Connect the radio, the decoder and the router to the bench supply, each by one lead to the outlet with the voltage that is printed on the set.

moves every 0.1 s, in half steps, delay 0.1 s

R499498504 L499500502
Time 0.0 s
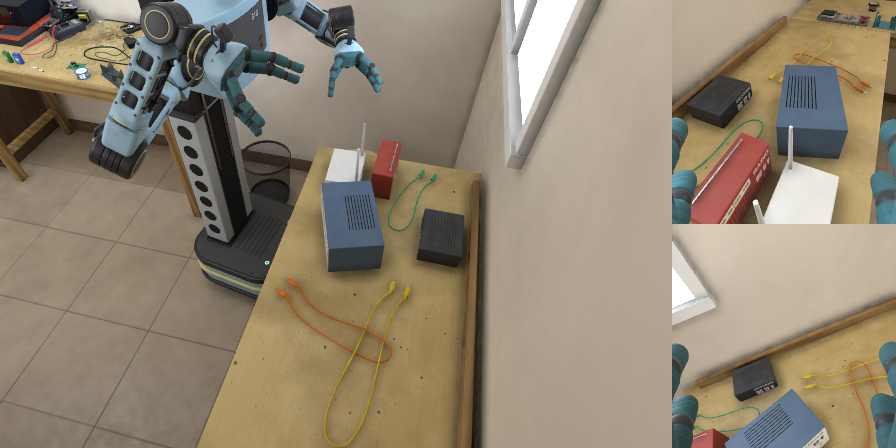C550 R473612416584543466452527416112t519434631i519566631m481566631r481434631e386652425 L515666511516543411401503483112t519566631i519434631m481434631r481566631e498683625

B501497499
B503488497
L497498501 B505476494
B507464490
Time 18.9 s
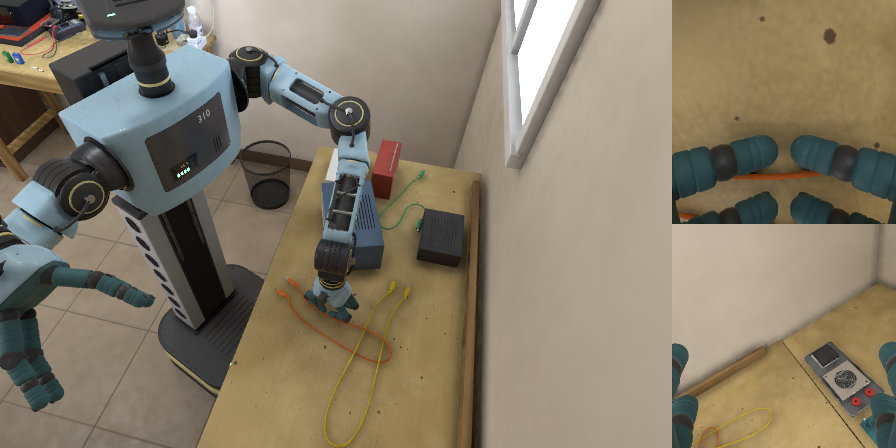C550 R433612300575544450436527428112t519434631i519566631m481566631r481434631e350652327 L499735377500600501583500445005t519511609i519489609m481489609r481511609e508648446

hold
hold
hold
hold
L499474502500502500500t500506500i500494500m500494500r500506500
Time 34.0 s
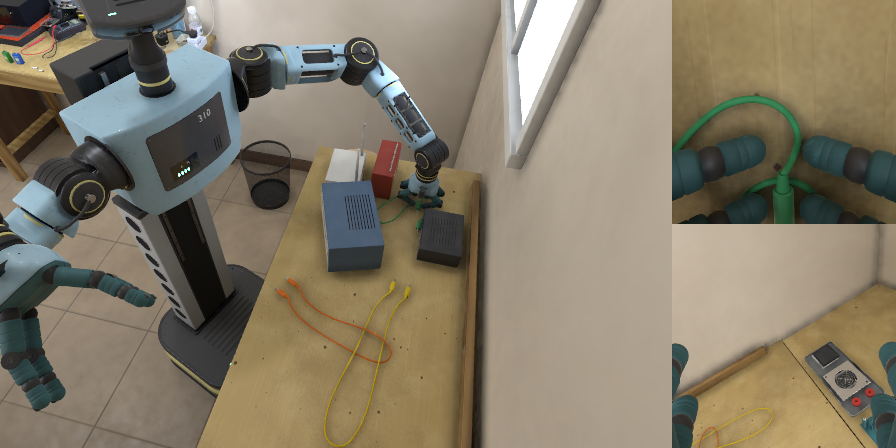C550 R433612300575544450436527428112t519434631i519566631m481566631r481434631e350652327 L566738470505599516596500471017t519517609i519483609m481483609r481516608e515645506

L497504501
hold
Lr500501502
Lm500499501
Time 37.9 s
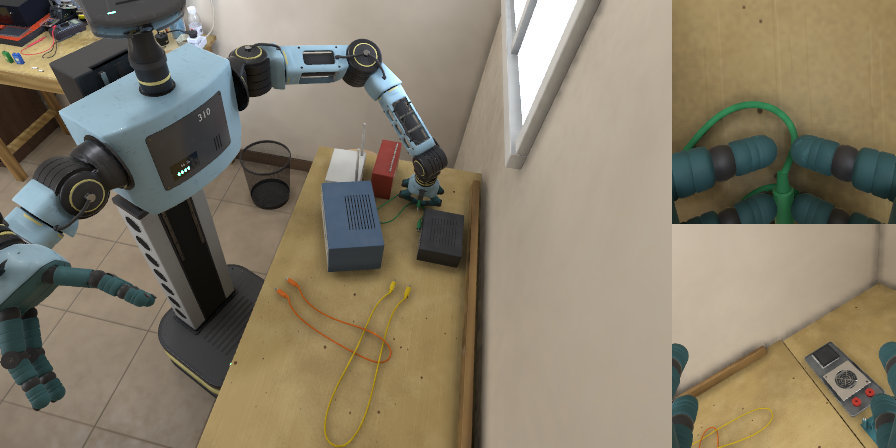C550 R433612300575544450436527428112t519434631i519566631m481566631r481434631e350652327 L567735472509595531595501470006t519511609i519489609m481489609r481512609e516643502

L501504503498514506500
Lm500503498
L499500502497506501500
hold
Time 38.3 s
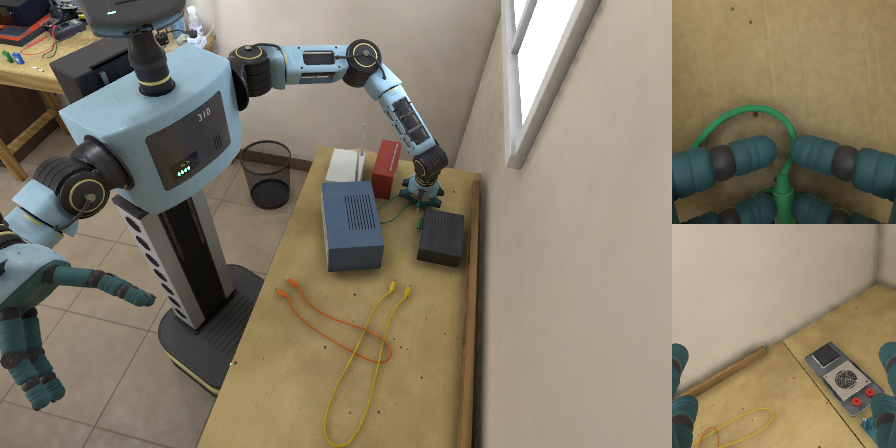C550 R433612300575544450436527428112t519434631i519566631m481566631r481434631e350652327 L567736472509595529593503464006t519511609i519489609m481489609r481512609e516644502

hold
L500498500500500500500
hold
hold
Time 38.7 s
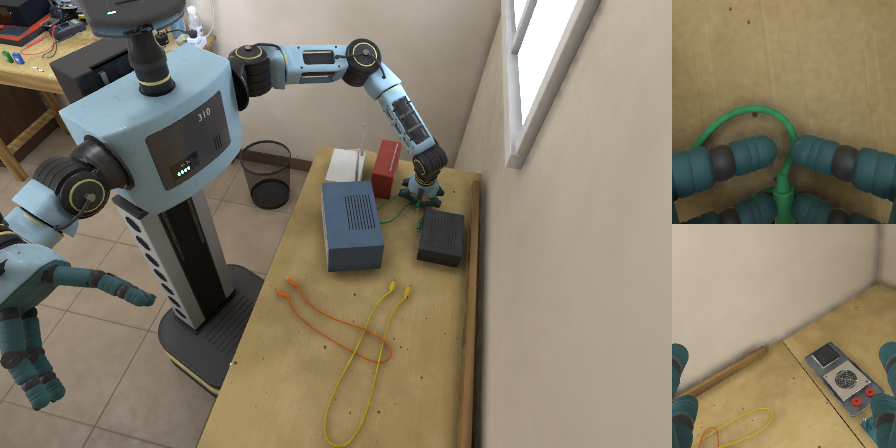C550 R433612301575544450436527428112t519434631i519566631m481566631r481434631e350652327 L567736472509595529593502464006t519511609i519489609m481489609r481512609e516643502

L497500501
Lt500506500i500494501m500497499r500502498
Lm500496499r500503498
Lm500495499r500504498
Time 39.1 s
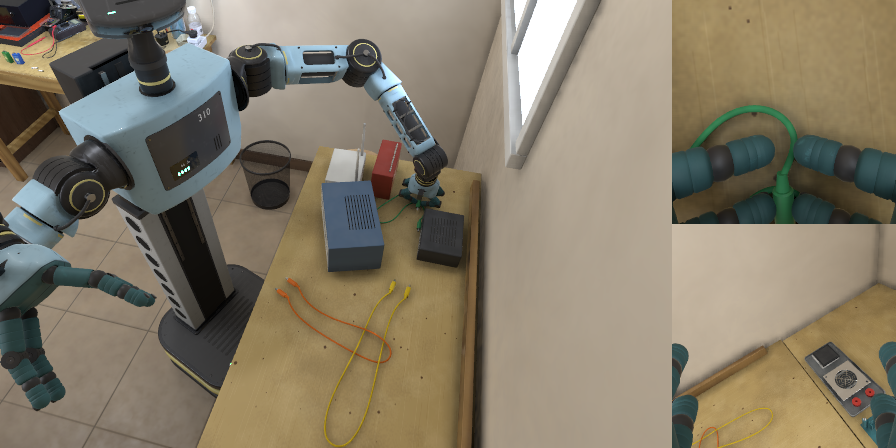C550 R433612301575544450436527428112t519434631i519566631m481566631r481434631e350652327 L567736472509595529593502464014t519515609i519485609m481487608r481513608e516643502

Li500498500m500496500r500504500
Lm500498501r500503502
Lm500499501
hold
hold
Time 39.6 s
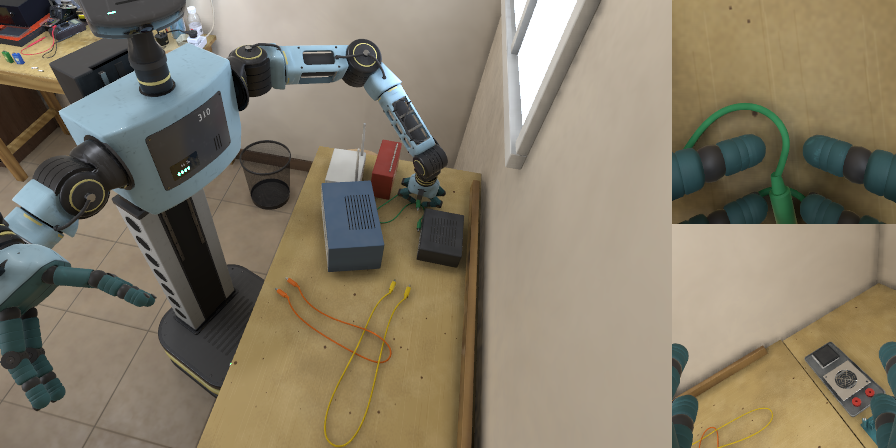C550 R433612300575544450436527428112t519434631i519566631m481566631r481434631e350652327 L567736472509595529593502464018t519517609i519483609m481483609r481517609e516643502

L500496506488492502500
L497494512475482503500
L498496516468476504500
L495500517465474506500
L496504516465474507500
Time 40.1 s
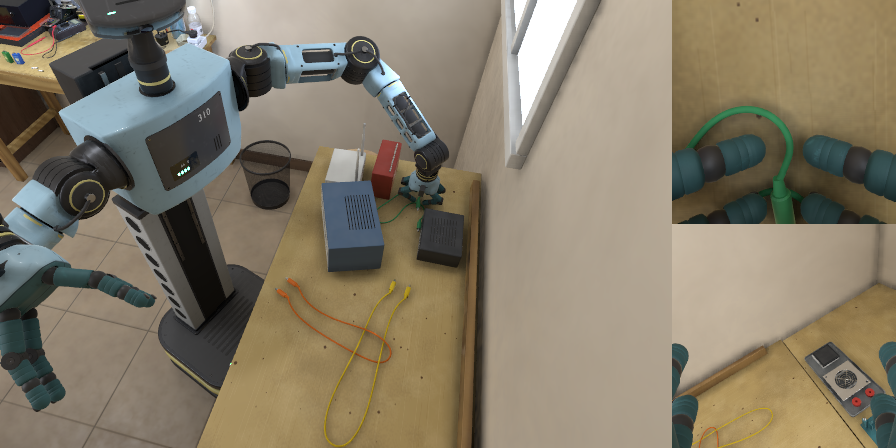C550 R433612301575544450436527428112t519434631i519566631m481566631r481434631e350652327 L567736473504599516597500474018t519517609i519483609m481483609r481517609e514643508

L497508514467476508500
L498512510476482506500
L499514508
L499512504
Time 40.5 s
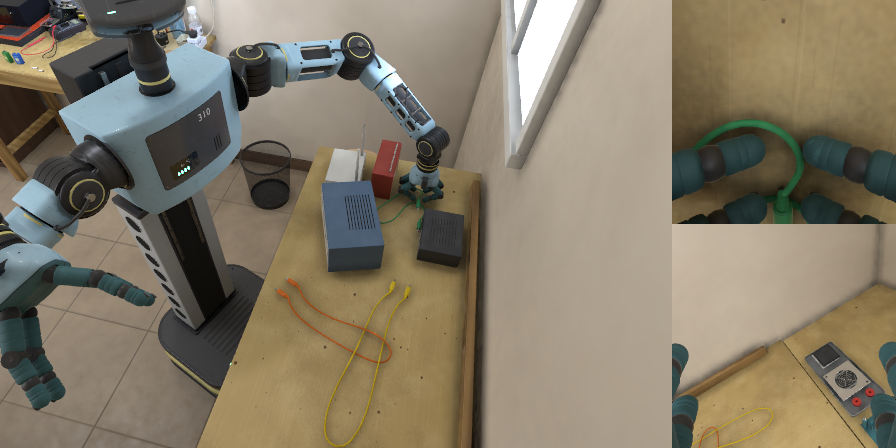C550 R433612301575544450436527428112t519434631i519566631m481566631r481434631e350652327 L566737475500600502599500484018t519517609i519483609m481483609r481517609e512645512

hold
L497502501498500499500
hold
hold
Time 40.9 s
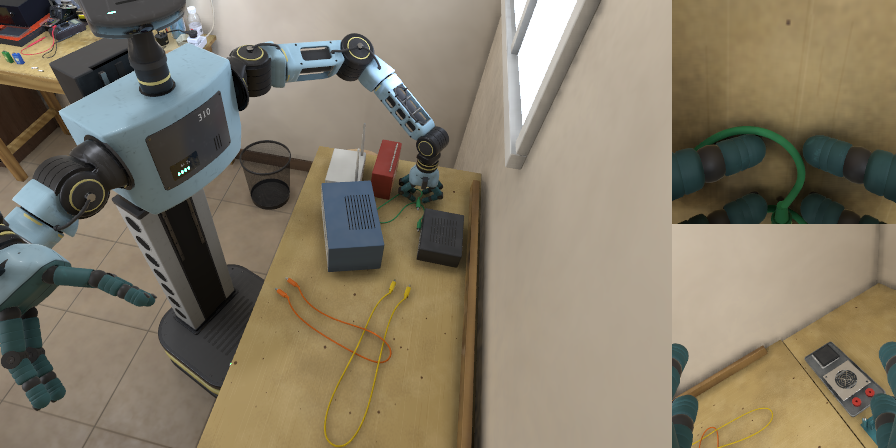C550 R433612300575544450436527428112t519434631i519566631m481566631r481434631e350652327 L566739475500600500599500485018t519517609i519483609m481483609r481517609e512645513

hold
hold
Lt500495500i500505500m500505500r500495500
hold
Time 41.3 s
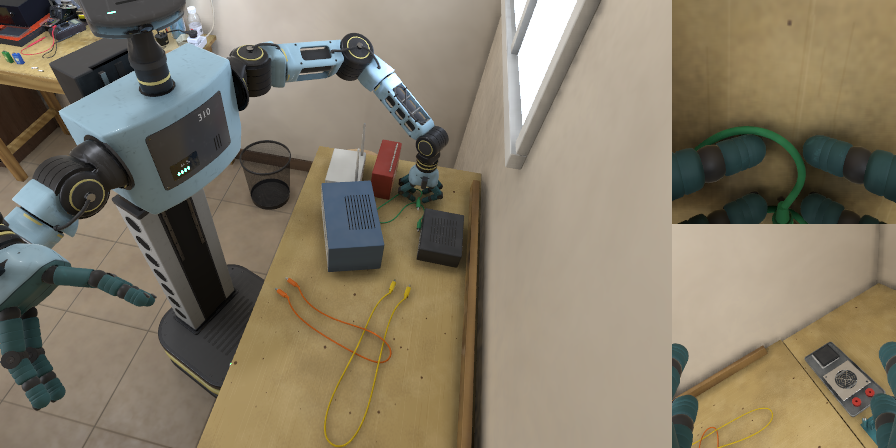C550 R433612301575544450436527428112t519434631i519566631m481566631r481434631e350652327 L566739475500600500599500485016t519516609i519484609m481484609r481516609e512645513

Lt500495500i500505500m500505500r500495500
Lt500495500i500505500m500505500r500495500
Lt500495500i500505500m500505500r500495500
Lt500495500i500505500m500505500r500495500
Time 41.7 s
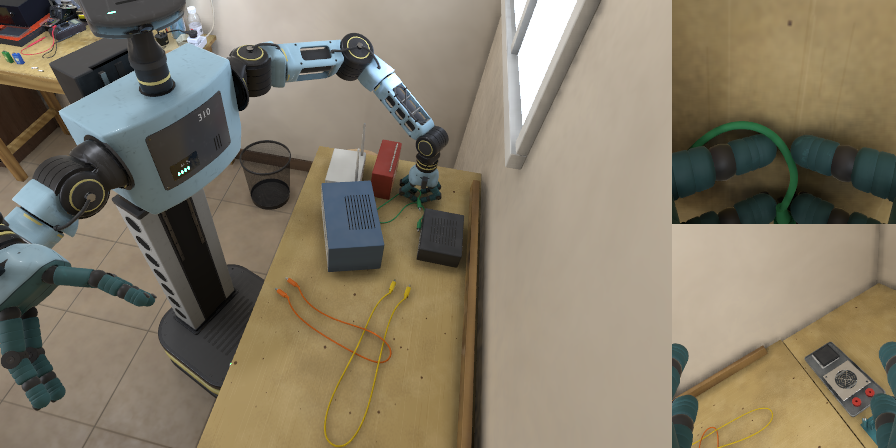C550 R433612301575544450436527428112t519434631i519566631m481566631r481434631e350652327 L566739475500600500599500485004t519509609i519490609m481490609r481510609e512645513

Lt500495500i500505500m500499500r500500499
Lt500494499i500506499r500501499
Lt500498498i500503498m500503498r500497498
Lt500497496i500505495m500507496r500494497
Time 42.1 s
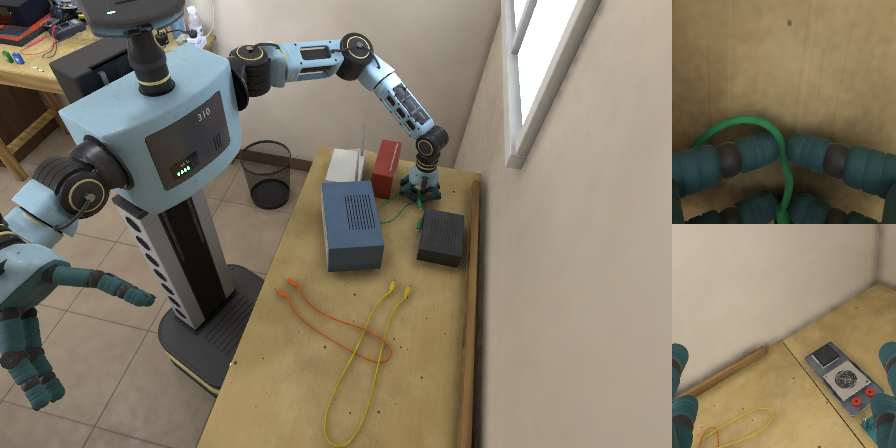C550 R433612300575544450436527428112t519434631i519566631m481566631r481434631e350652327 L566738475500600500599500485001t519508610i519491611m481490609r481510609e512645513

Lt500495495i500508494m500509495r500492496
Li500508494
L497496501t500496497i500507496m500506496r500494497
L497492501i500506496m500505497r500495497
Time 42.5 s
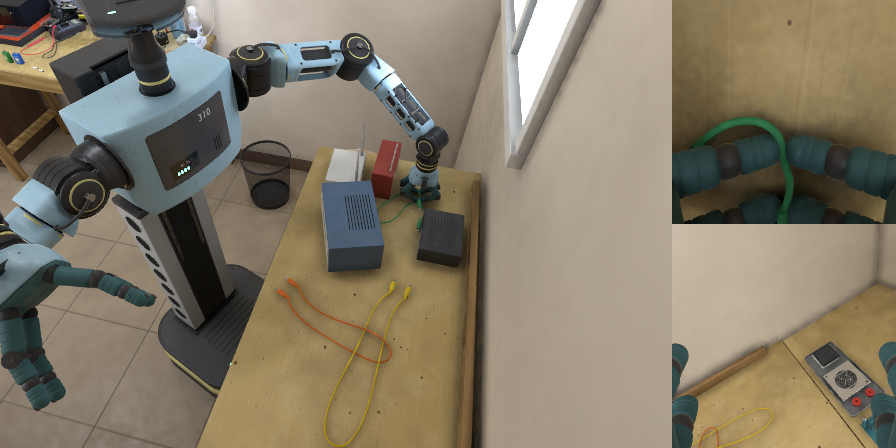C550 R433612301575544450436527428112t519434631i519566631m481566631r481434631e350652327 L566739475500600500599500485001t519508609i519491609m481491609r481508609e512645513

L500484500t500497498i500505497r500496498
L500470500m500504498
L500460500i500504498r500497498
L497466501
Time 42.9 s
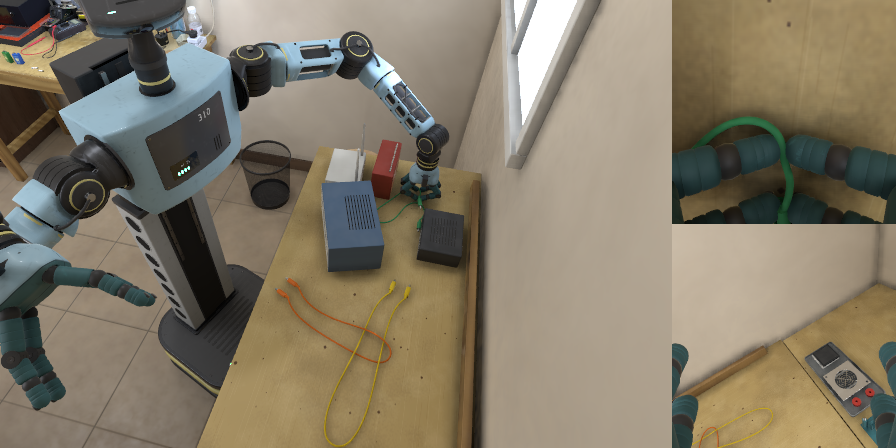C550 R433612301575544450436527428112t519434631i519566631m481566631r481434631e350652327 L566735475500600500599500485001t519508610i519491610m481491610r481509609e511644514

L497480501m500504498r500497498
hold
Lm500503498
hold
hold
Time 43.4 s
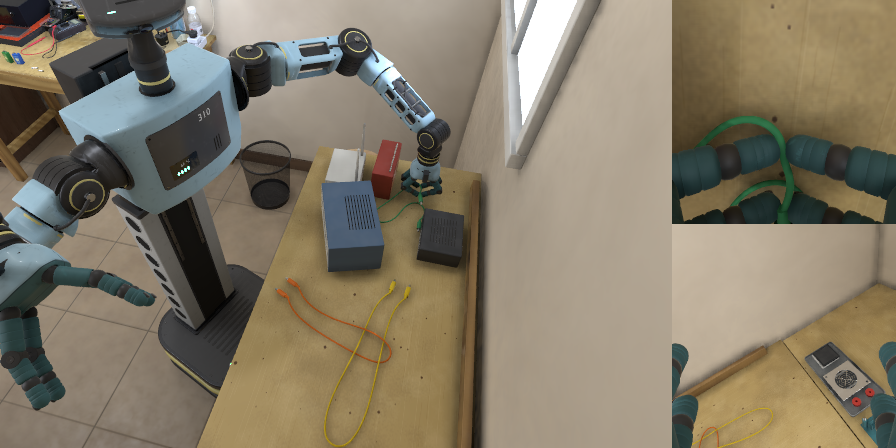C550 R433612301575544450436527428112t519434631i519566631m481566631r481434631e350652327 L566733475500600500599500485001t519508610i519491610m481491610r481509609e511643515

L497512501i500503498
L497528501
L497536501
L497532501
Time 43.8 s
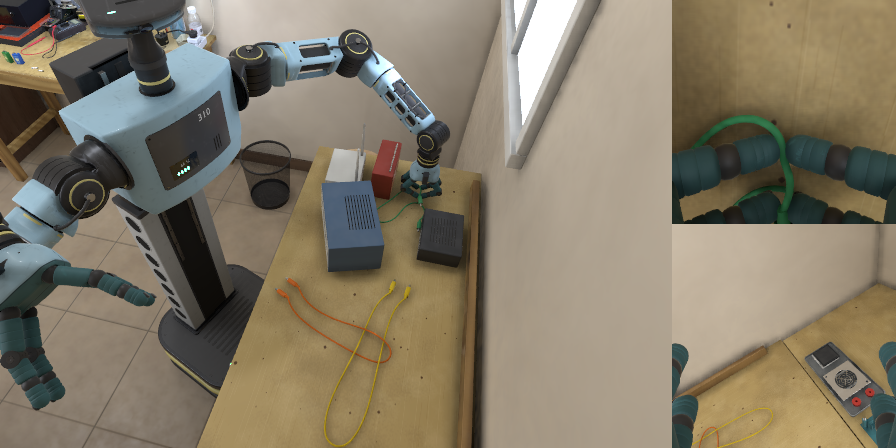C550 R433612301575544450436527428112t519434631i519566631m481566631r481434631e350652327 L566737475500600500599500485001t519508610i519491610m481491610r481509609e511645514

L500518500t500498499
hold
hold
hold
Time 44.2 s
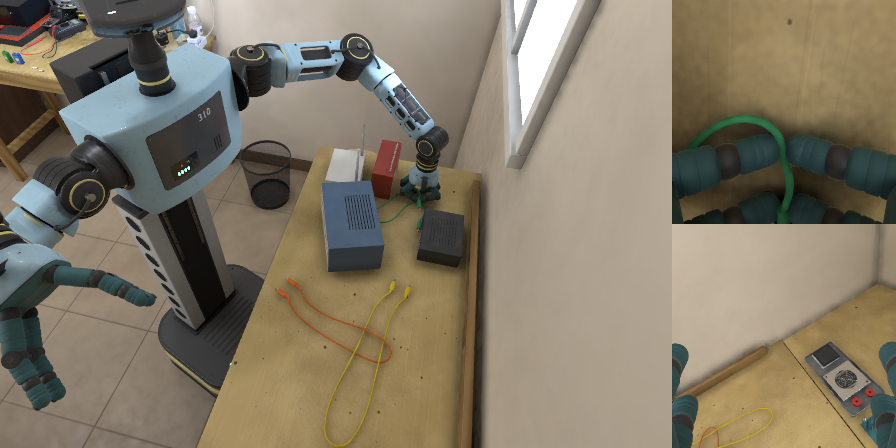C550 R433612301575544450436527428112t519434631i519566631m481566631r481434631e350652327 L566738475500600500599500485001t519508610i519491610m481491610r481509609e512645513

Lr500498499
Lt500501499i500500499m500500498r500501499
Lt500506499i500495499m500495499r500506499
Lt500509500i500493500m500493500r500508500
Li500493500m500493500r500507500
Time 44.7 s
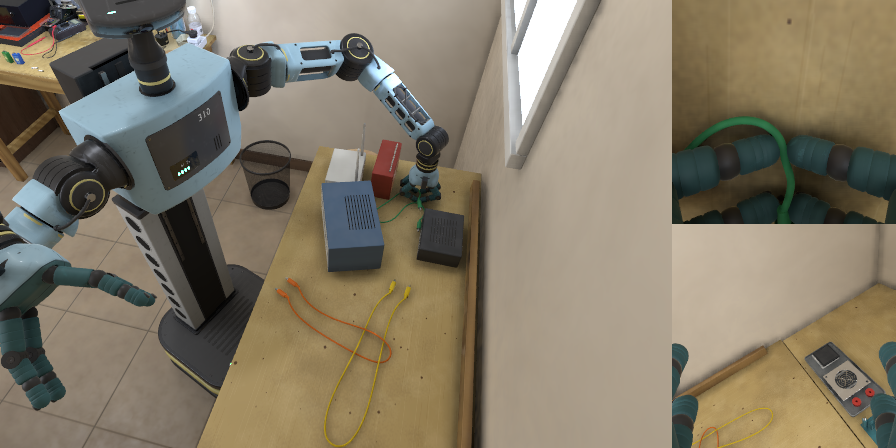C550 R433612301575544450436527428112t519434631i519566631m481566631r481434631e350652327 L566738475500600500599500485007t519512609i519488609m481488609r481512609e512645513

Lt500504500m500496500
hold
hold
hold
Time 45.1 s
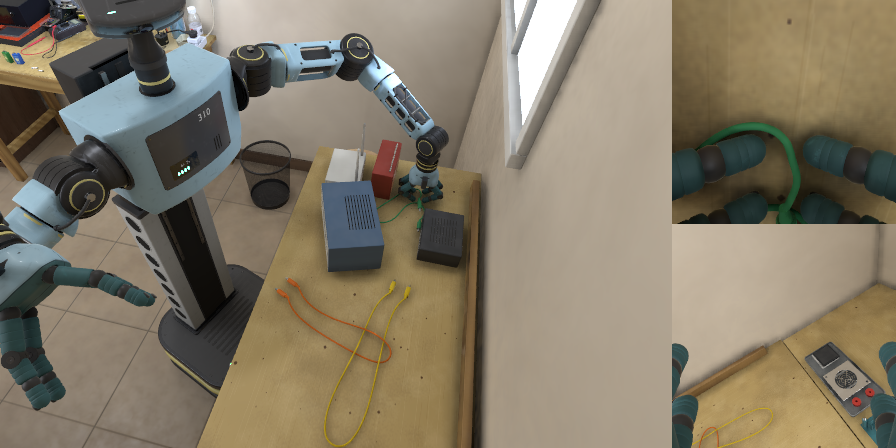C550 R433612301575544450436527428112t519434631i519566631m481566631r481434631e350652327 L566738475500600500599500485018t519517609i519483609m481483609r481517609e512645513

hold
hold
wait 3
L496498499500486500500
L495498496500476500500
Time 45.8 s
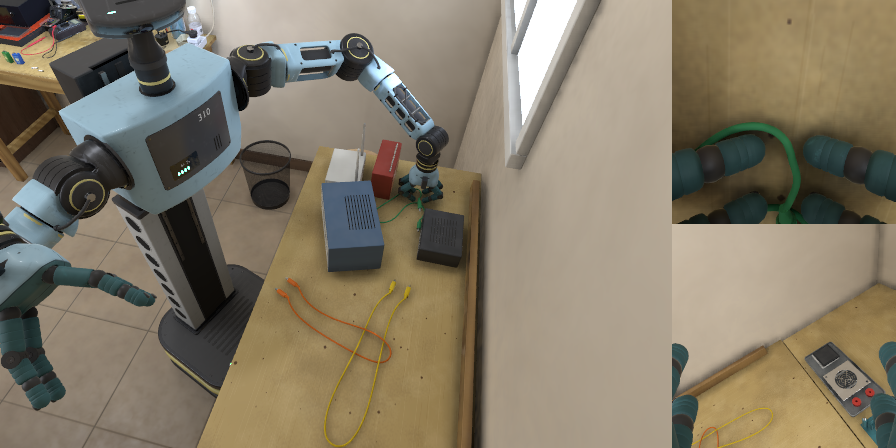C550 R433612301575544450436527428112t519434631i519566631m481566631r481434631e350652327 L566738475500600500599500486018t519517609i519483609m481483609r481518609e512645513

L495498496500476500500e504496495
hold
hold
hold
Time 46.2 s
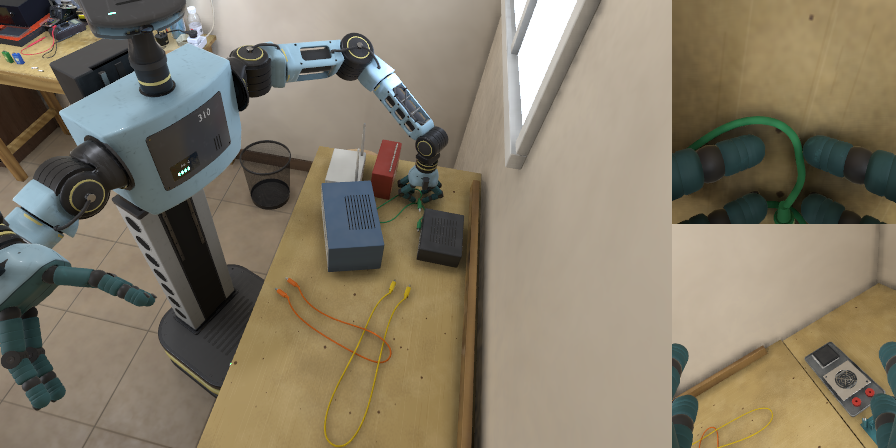C550 R433612301575544450436527428112t519434631i519566631m481566631r481434631e350652327 L566738474500600500600500497018t519517609i519483609m481483609r481518609e512645513

hold
hold
hold
hold
